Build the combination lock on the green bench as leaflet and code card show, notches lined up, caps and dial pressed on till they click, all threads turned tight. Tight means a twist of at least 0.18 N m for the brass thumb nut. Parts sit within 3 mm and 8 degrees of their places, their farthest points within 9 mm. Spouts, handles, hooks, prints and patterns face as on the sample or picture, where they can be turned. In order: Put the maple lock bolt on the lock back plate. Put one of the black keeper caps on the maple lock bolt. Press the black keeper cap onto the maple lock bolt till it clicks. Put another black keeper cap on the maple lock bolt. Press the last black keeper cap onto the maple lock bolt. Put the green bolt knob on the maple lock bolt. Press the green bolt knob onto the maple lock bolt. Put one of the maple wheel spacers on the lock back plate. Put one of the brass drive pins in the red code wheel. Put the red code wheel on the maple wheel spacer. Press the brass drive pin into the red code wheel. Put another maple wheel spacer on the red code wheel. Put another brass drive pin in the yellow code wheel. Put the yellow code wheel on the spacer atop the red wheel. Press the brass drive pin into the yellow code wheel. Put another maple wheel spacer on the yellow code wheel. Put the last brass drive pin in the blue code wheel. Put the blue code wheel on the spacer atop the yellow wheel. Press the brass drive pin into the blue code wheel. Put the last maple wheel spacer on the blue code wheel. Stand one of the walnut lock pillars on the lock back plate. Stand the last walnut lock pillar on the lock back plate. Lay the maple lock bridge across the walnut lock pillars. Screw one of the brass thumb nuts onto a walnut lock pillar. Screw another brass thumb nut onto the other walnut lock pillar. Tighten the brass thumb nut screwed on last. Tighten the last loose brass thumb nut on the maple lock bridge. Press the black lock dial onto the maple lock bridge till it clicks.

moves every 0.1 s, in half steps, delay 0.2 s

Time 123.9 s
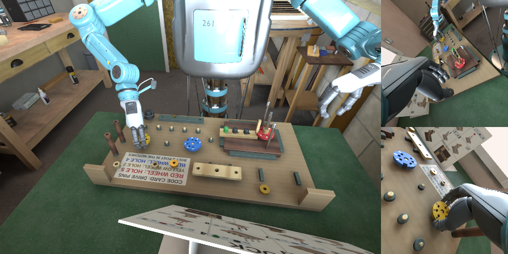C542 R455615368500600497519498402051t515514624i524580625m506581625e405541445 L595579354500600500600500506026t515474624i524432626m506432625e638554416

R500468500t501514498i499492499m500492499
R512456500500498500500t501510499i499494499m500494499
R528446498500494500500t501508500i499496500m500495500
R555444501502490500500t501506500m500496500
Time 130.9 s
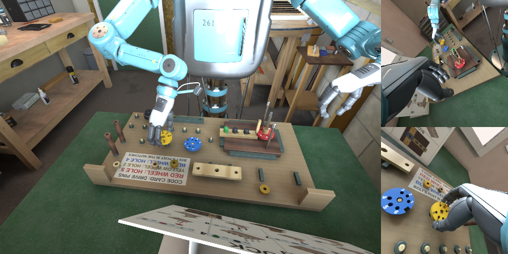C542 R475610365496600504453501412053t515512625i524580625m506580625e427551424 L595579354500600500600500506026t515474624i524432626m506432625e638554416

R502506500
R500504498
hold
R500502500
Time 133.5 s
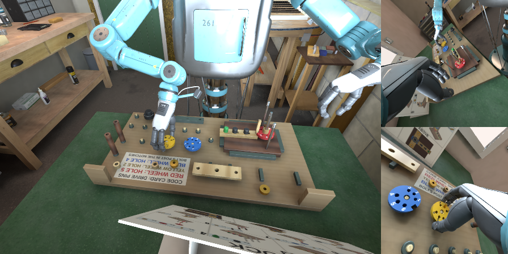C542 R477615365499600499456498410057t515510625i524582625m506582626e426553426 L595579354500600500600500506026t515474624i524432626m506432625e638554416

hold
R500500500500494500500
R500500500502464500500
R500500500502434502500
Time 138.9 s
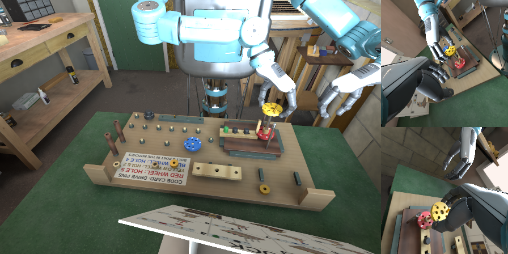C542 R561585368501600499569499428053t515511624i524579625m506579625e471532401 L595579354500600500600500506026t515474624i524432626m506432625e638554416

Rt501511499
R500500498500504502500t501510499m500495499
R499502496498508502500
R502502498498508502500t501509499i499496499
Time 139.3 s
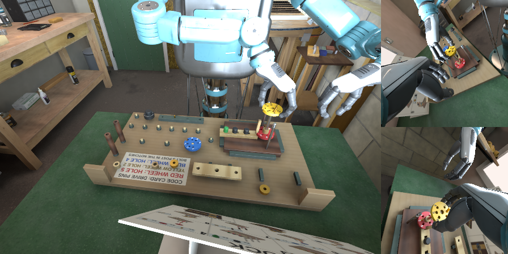C542 R561585368501600499569499428053t515511624i524579625m506579625e471532401 L595579354500600500600500506026t515474624i524432626m506432625e638554416

Ri499496500m500496500
R500504500497502505500t501508500
R502510502492500510500e515512503
R505514503488500513500t500508500m500495499e520520506
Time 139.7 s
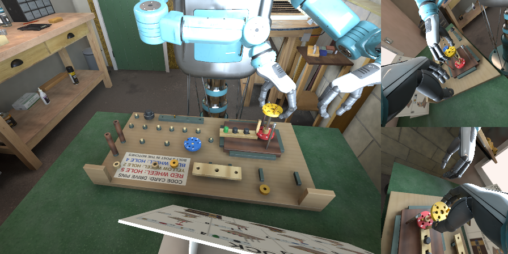C542 R561585367499600499566500425053t515511624i524579625m506579626e473532401 L595579354500600500600500506026t515474624i524432626m506432625e638554416

R505514503490500510500m500496499
R502510502491500508500t500508500
R500510502i499497499e505512503
R498506500500500500500e499520504
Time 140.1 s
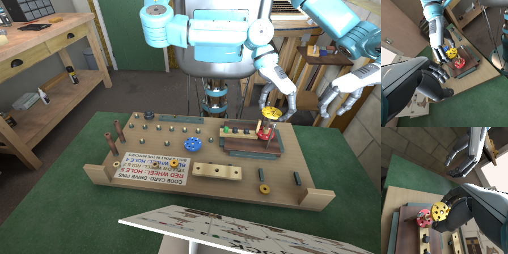C542 R561588368492599492566499425053t515511624i524579626m506579626e476534402 L595579354500600500600500506026t515474624i524432626m506432625e638554416

R496504499503500495500e491520506
R495502497507500493500t501511499i500495500m500495499e487514505
R497504496512500489500t501513499i500494500m500494499
R497510496512500489500
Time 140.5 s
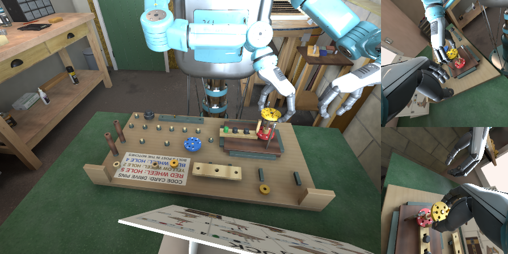C542 R561589367492599491566499425053t515511625i524579625m506579626e476538402 L595579354500600500600500506026t515474624i524432626m506432625e638554416

R498520498507500493500
R500528500503500495500t500511499
R500528500t500510499i499495499m500495499
R500532500t500509499
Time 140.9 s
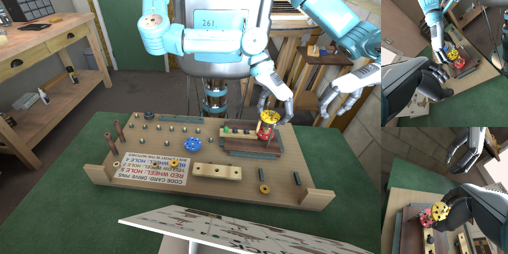C542 R560592367499600498566500425053t515511625i524579626m506579626e474540403 L595579354500600500600500506026t515474624i524432626m506432625e638554416

R500538500t501508499
R500540502i499496500
R500534502
R500522500t500509500
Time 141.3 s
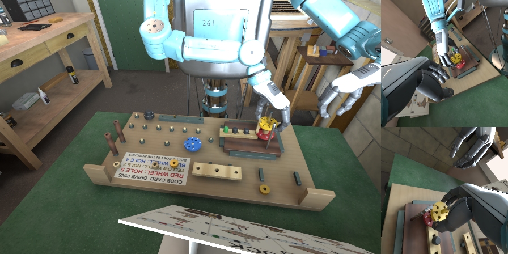C542 R561600367499600499566500425053t515511624i524579625m506579626e474544405 L595579354500600500600500506026t515474624i524432626m506432625e638554416

hold
R500502500
hold
Rt501510499i500495499
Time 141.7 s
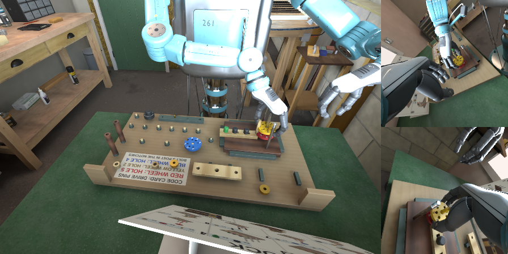C542 R561604367499600499566500425053t515511624i524579625m506579626e475547406 L595579354500600500600500506026t515474624i524432626m506432625e638554416

Rt501511499
hold
Rt500505500i499498500m500497500
Rt500499500i499500500m500499500
Ri500501500m500501500
Rt500498500i500502500m500502500
Rt500498500i500502500m500503500
Rt500497500i500503500m500503500
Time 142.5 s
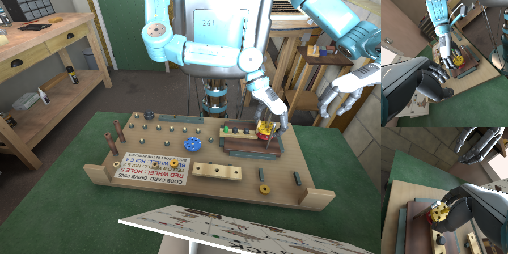C542 R561604367499600499566500425056t515509624i524580625m506580626e475547406 L595579354500600500600500506026t515474624i524432626m506432625e638554416

Rt500497500i500505500m500505500
Rt500499500
Ri500503500
hold
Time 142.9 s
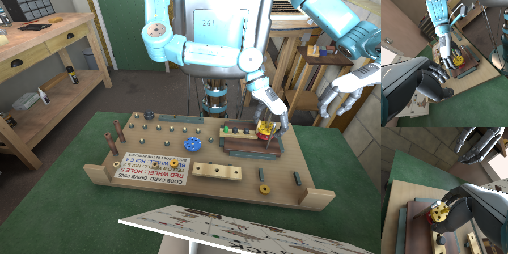C542 R561604367499600499566500425063t515507625i524584625m506584626e475547406 L595579354500600500600500506026t515474624i524432626m506432625e638554416

R500492500
R500478500
R500460500
R500444500
R494430501 L494498501
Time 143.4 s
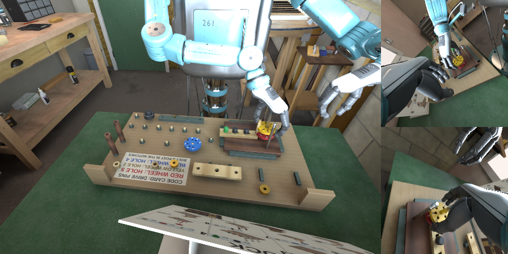C542 R561602367499600499566500425064t515507624i524586625m506586626e474546406 L595579354500600500600500506026t515474624i524432626m506432625e638554416

R482418502500498500500e476454482 L480496504500498500500
R459422508500494500500 L465494507500496500500
R429442514502490500500 L449496512500496500500
R406468519502486502500 L434500515500494500500
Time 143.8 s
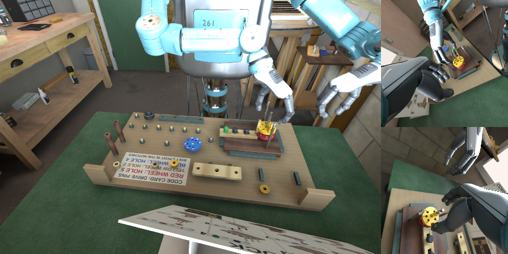C542 R560590368499600499566499425064t515507624i524586625m506586626e471539403 L594579354500600500600500507026t515474624i524432626m506432625e638554416

R396488519502484500500 L420504518500492500500
R396504519502484500500 L412510520500492500500
R396514521502486500500e395498535 L411520522500492500500
R398520520502486502500 L416532521500492500500
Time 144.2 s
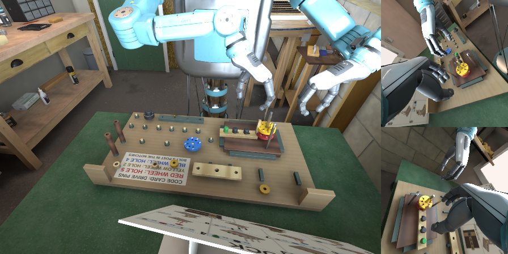C542 R541579371500600499573499432064t515507624i524586625m506586626e452536404 L580579358500600500599500511026t515474624i524432626m506432625e634558415

R404524519502486502500 L428544516500492502500
R416524517502488500500 L447550511
R429524514502490500500 L471554508500498500500
R447520511500492500500 L490548502
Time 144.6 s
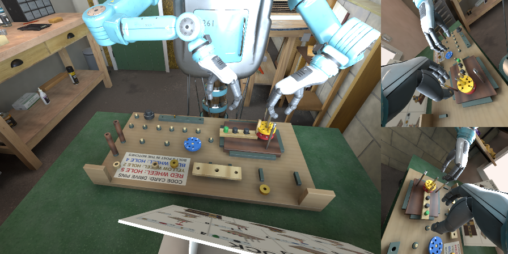C542 R522582375500600499579500439064t515507624i524586625m506586626e431535413 L564584362501600500599499516026t515474624i524432626m506432625e626564414

R463516507500494502500 L498536500
R478512504 L502522500
L502512500
L502506500
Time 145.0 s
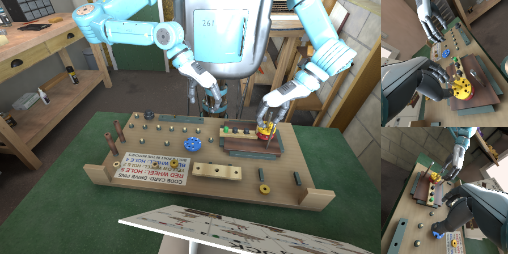C542 R507587378500600500583500445064t515507624i524586625m506586626e421536420 L558595363501600500598500518026t515474624i524432626m506432625e624568417

hold
hold
hold
L498504500
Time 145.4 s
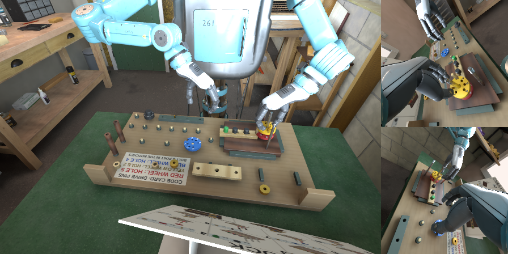C542 R506587378499600500583501445064t515507624i524586625m506586626e420536421 L558597363500600500598500518026t515474624i524432626m506432625e624568418

L498508502
L498508502
L496504501
L494502499
L493500497
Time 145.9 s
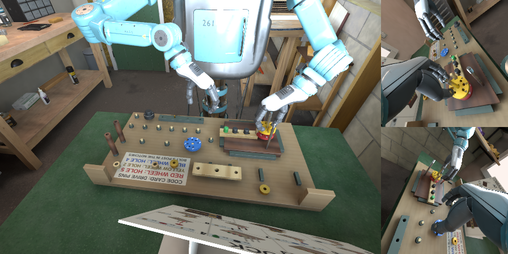C542 R506587378499600500583501445064t515507624i524586625m506586626e420536421 L558598363500600500598500518026t515474624i524432626m506432625e624569418

L493500497
L494500499
hold
L498498500t500500501
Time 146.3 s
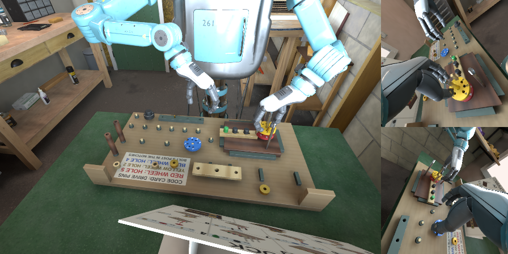C542 R506587378499600500583501445064t515507624i524586625m506586626e420536421 L557598363500600500598500518027t515474624i524432626m506432625e623569418

hold
L502496500
L502494502
L502494500
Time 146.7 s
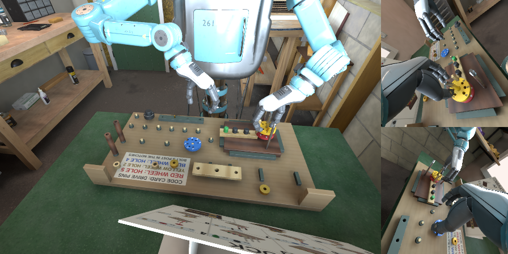C542 R507587378499600500583501445064t515507624i524586625m506586626e420536421 L556598363500600500598500518028t515475625i524432626m506432625e623569417

L500496500
L500496500
hold
L500500500
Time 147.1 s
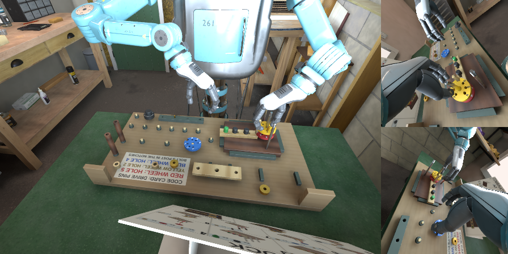C542 R507587378499600500583501445064t515507624i524586625m506586626e420536421 L556597363500600500598500518027t515474625i524432626m506432625e623568417

hold
hold
L497494495500504500500
L492488491500510500500
L490488490500516502500
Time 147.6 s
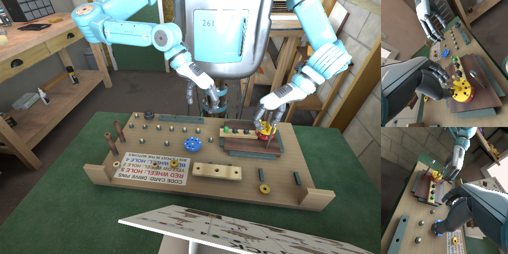C542 R506587378499600500583501445064t515507624i524586625m506586626e420536421 L556596363500600500598500518027t515474625i524432626m506432625e623568417

L488492492500520502500
L492496502500522500500
L496500511500522500500
L499504515500516500500
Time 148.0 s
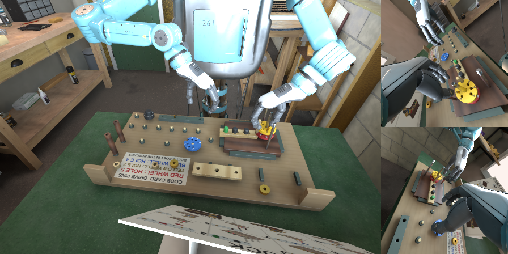C542 R506587378499600500583501445064t515507624i524586625m506586626e420536421 L554594361500600500600500508027t515474625i524432626m506432625e621567413

L498506513500510500500
L500506508500506500500
L500504502
hold
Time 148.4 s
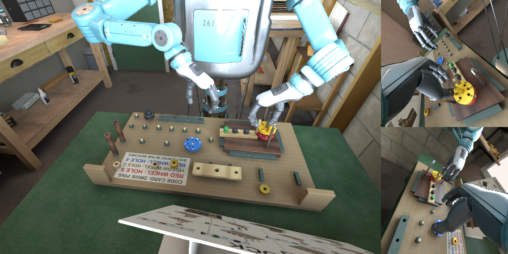C542 R507587378499600500583501445064t515507624i524586625m506586626e420536421 L554595364500600500600500495027t515474625i524432626m506432625e620566412

hold
L500500500
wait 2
L502502500
L502504500
L500506498
L497506496
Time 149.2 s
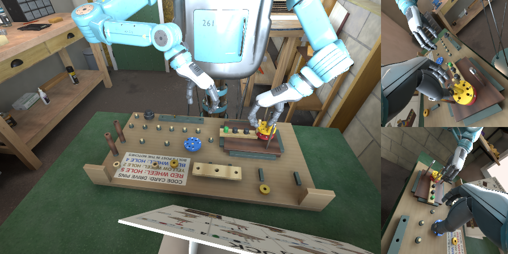C542 R506587378499600500583501445064t515507624i524586625m506586626e420536421 L554596364500600500600500494027t515474625i524432626m506432625e620566412

L495506497
L495506497t500500499
L495510497
L498512498
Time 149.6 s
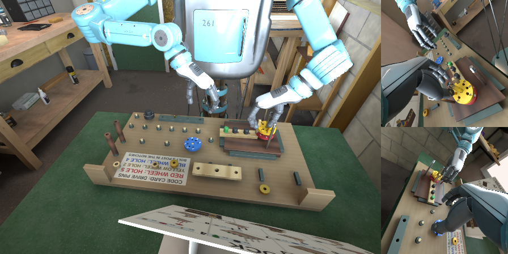C542 R506587378499600500583501445064t515507624i524586625m506586626e420536421 L554597363500600500600500494027t515474625i524432626m506432625e620567412

L500514502
L500516502t501498500
L500514502t502498500
L501516504
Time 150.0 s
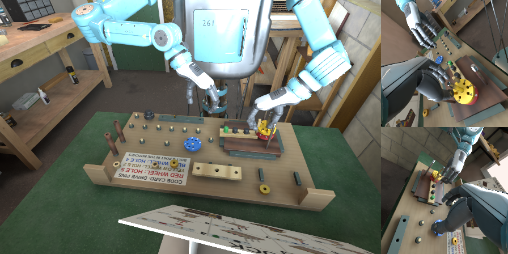C542 R506587378499600500583501445064t515507624i524586625m506586626e420536421 L553598363500600499600500494028t514475624i524432626m506432625e619567412

L501520504
L501522504t503499501
L499522504
R500500498 Lt504500501
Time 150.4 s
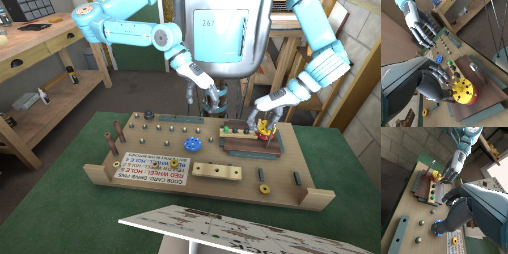C542 R506587378499600500583500445064t515507624i524586625m506586626e420536421 L553598362500600499600500494027t513474624i524432626m506432625e619567412

hold
hold
Lt504500501
L501520506t505501501
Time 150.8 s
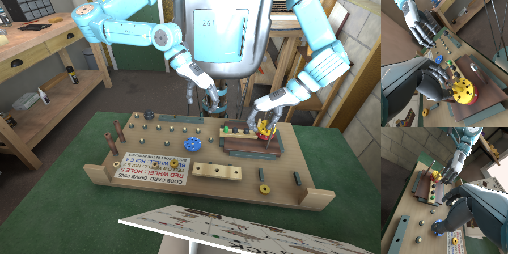C542 R506587378499600500583500445064t515507624i524586625m506586626e420536421 L553598362500600499600499495026t514473624i524432626m506432625e619567412

L501516506
L503512505
L503508505
hold
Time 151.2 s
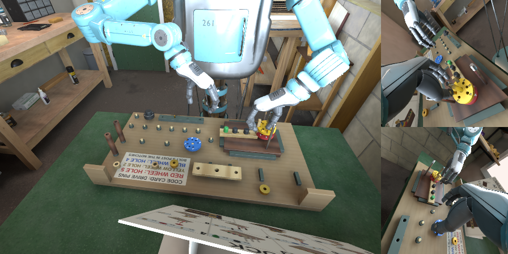C542 R506587378499600500583501445064t515507624i524586625m506586626e420536421 L553599363501600499600499494026t515473624i524432626m506432625e619567412

Lt505502501
L501510504
L501514504t504502501
L501518504
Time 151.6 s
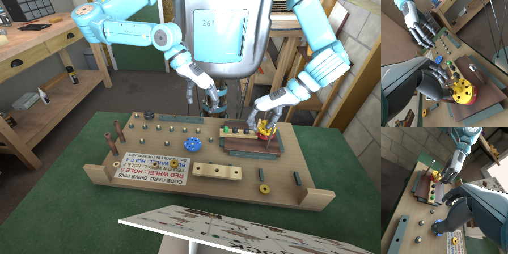C542 R506587378499600500583501445064t515507624i524586625m506586626e420536421 L553598363500600499600500494026t515473624i524432626m506432625e619567413

L501522504
L501524504t503502501
hold
hold
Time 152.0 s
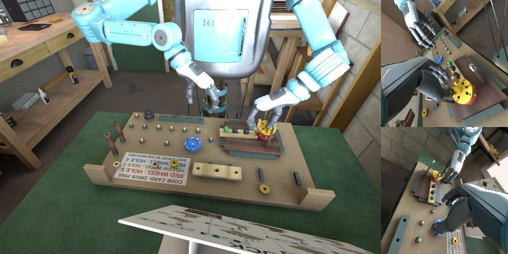C542 R506587378499600500583500445064t515507624i524586625m506586626e420536421 L553598363500600499600500494027t516474625i524432626m506432625e619567413

L501518504
L501512504
L500508502
L500504502t502502500
L500502502
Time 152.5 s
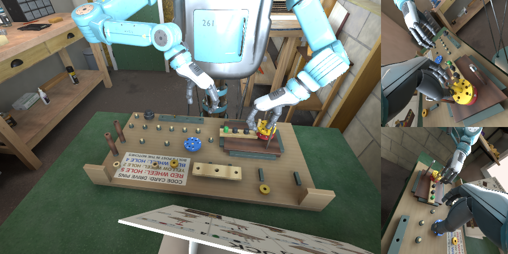C542 R506587378499600500583501445064t515507624i524586625m506586626e420536421 L553598363501600499600499494027t516474625i524432626m506432625e619567412

L503500504
L503498504t501501500
L502494502
L502486500
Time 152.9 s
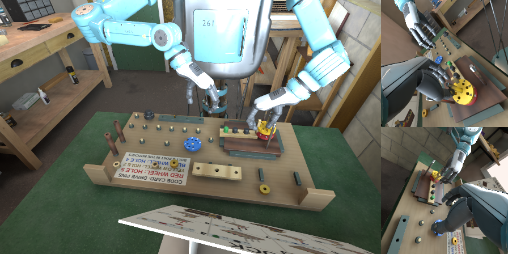C542 R506587378499600500583501445064t515507624i524586625m506586626e420536421 L553598363500600499600500494028t517475625i524432626m506432625e619567413

L504480497t499499500
L504484497t498499500
L502492500
hold
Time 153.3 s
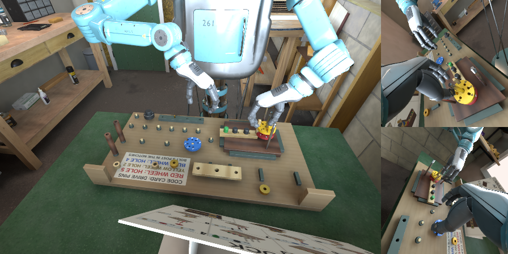C542 R506587378499600500583501445064t515507624i524586625m506586626e420536421 L554595363500600500600500494028t517475625i524432626m506432625e620566412

L500500500
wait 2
R490504490500504498500t500506500i500494500m500494499 L500486500
R477510478500508498500t500511500i500488500m500489499 L502470500
R465518466500512498500t500512500i500488500m500488500 L508452498
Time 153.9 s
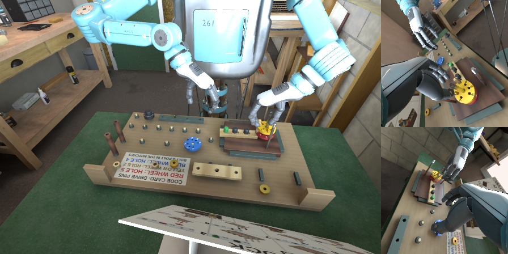C542 R506587378499600500583501445064t515507624i524586625m506586626e420536421 L554594363500600500600500494028t515475625i524432626m506432625e620566412

R455526456500514498500t500511500i500488500m500488500 L520444496500498500500
R444534446498518498500t500509500i500495500m500495500e488502513 L547446489500496500500
R437538437498522498500t500503500i500496500m500495500 L572454484500494500500
R433540432498522498500t500503500 L590468482502492500500e541478512
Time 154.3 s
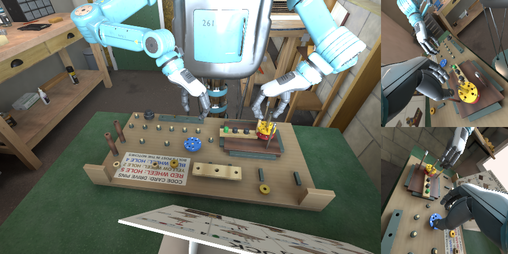C542 R500591371501600500579499438040t515519625i524573625m506573625e418537423 L556585363500600499600500495028t515475625i524432626m506432625e622563409

R431544432498522498500t501505498i499496499m500496499 L598482480502492500500
R431546432496524499500t500502500i500499500m500499500 L596494479502492500500
R434544436496524499500t501506499i500497500m500497499 L590500480500492498500
R444540442496520499500t501511498i500495499m500495499 L578504482500494498500
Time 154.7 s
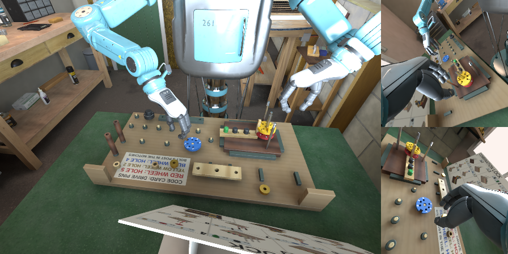C542 R486599357502600498568497427030t515524624i524569625m506568625e417538425 L574578359499600500600501500028t515475625i524432626m506432625e630558412

R451534451498516498500t500499500i500501500m500501500 L563506488500494500500
R462528463498512498500 L545508491
R475522474498510500500 L529506494500498498500
R487516486498506500500 L516504497
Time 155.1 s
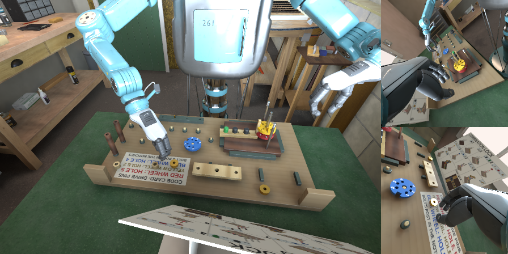C542 R473608345503600496556495417018t516532623i524565624m506565624e420542425 L590578355500600500600500505028t515475625i524432626m506432625e637554415

R495508495
R500504500
hold
hold
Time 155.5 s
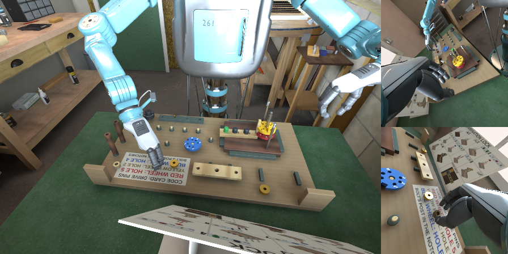C542 R470611341503600495552494415028t515525624i524569625m506568625e421544424 L595579354500600500600500506028t515475625i524432626m506432625e638554416

hold
R500510500
R502520500
R502524500
R500518500
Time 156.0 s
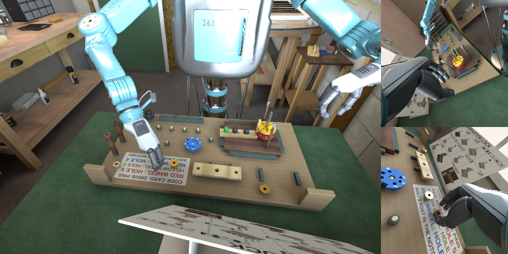C542 R470612341503600495552494415028t515525624i524569625m506568625e422544424 L595579354500600500600500506028t515475625i524432626m506432625e638554416

R498510500
hold
hold
Rt500501500i500498500m500498500
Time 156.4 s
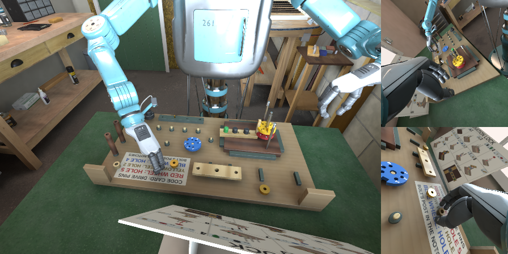C542 R470616341503600495552494415028t515525624i524569625m506568625e423546424 L595579354500600500600500506028t515475625i524432626m506432625e638554416

Rt500507500i500493500m500493500
Rt500502500i500499500m500499500
Rt501512498i499495499m500495499
Rt502523493i498490497m500490496
Rt503530488i498485495m499485494
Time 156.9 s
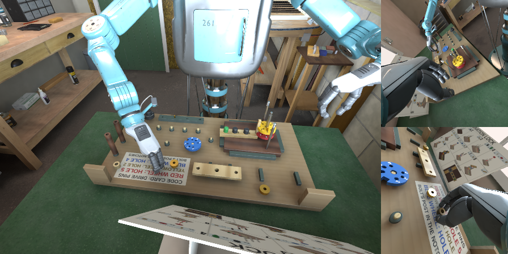C542 R470616342503600495552494415021t515529624i524564625m506564625e423546424 L595579354500600500600500506028t515475625i524432626m506432625e638554416

hold
Ri498486495m500487494
R502498500i498485495
R506486501t502521491
